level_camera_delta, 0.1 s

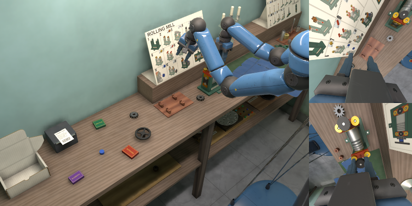R 401 1034 1545, 0 100 0, -49 0 87, 25. L 154 907 1383, -23 92 31, 80 36 -48, 44. Base. Camera 1224, 1 67 74, 100 -1 0

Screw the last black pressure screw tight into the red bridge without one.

R500507500500500500475 L500500500 B500500500
